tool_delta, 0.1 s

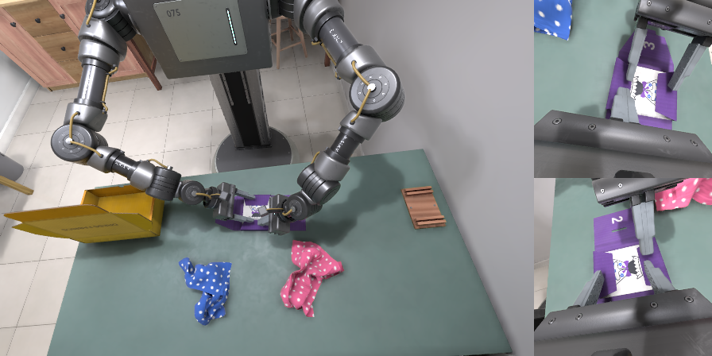R -145 780 300, 75 66 -3, -3 0 -100, 71. L -104 782 251, -65 76 3, 4 0 100, 0. Camera 813, -10 88 46, 99 11 0

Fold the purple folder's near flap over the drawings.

R494500504501500499501 L502501496500500500503
